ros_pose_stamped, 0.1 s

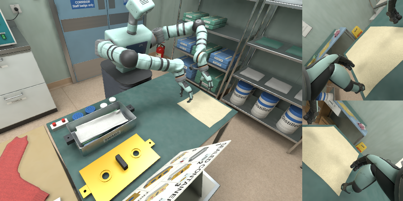R 602 26 902, 2 0 -100, 100 -3 2, 48, tips 13 9 104, 18 70 105, 4 70 105. L 606 222 902, 1 0 -100, -100 2 -1, 53, tips 13 -7 105, 18 -72 105, 3 -72 105. Base. Camera 1017 -659 1517, -55 53 -65, 65 76 6
right_pose: {position: {x: 0.6018, y: 0.0265, z: 0.9016}, orientation: {x: 0.716, y: 0.698, z: 0.008, w: 0.006}}
right_gripper: {position: 0.0484}
right_thumb: {thumb_x: 0.0127, thumb_y: 0.0088, thumb_z: 0.1042}
right_index: {index_x: 0.0179, index_y: 0.0697, index_z: 0.1050}
right_middle: {middle_x: 0.0035, middle_y: 0.0700, middle_z: 0.1052}
left_pose: {position: {x: 0.6056, y: 0.2222, z: 0.9018}, orientation: {x: -0.700, y: 0.714, z: -0.007, w: 0.003}}
left_gripper: {position: 0.0528}
left_thumb: {thumb_x: 0.0127, thumb_y: -0.0065, thumb_z: 0.1048}
left_index: {index_x: 0.0176, index_y: -0.0718, index_z: 0.1055}
left_middle: {middle_x: 0.0031, middle_y: -0.0720, middle_z: 0.1051}
base: {forward: 0.0000, left: 0.0000, turn_left: 0.000}

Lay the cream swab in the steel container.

right_pose: {position: {x: 0.6024, y: 0.0266, z: 0.8939}, orientation: {x: 0.716, y: 0.698, z: 0.008, w: 0.006}}
right_gripper: {position: 0.0487}
right_thumb: {thumb_x: 0.0127, thumb_y: 0.0083, thumb_z: 0.1042}
right_index: {index_x: 0.0179, index_y: 0.0698, index_z: 0.1050}
right_middle: {middle_x: 0.0036, middle_y: 0.0699, middle_z: 0.1051}
left_pose: {position: {x: 0.6076, y: 0.2226, z: 0.8941}, orientation: {x: -0.700, y: 0.714, z: -0.006, w: 0.004}}
left_thumb: {thumb_x: 0.0128, thumb_y: -0.0069, thumb_z: 0.1048}
left_index: {index_x: 0.0176, index_y: -0.0720, index_z: 0.1054}
left_middle: {middle_x: 0.0031, middle_y: -0.0715, middle_z: 0.1051}
base: {forward: 0.0000, left: 0.0001, turn_left: 0.000}
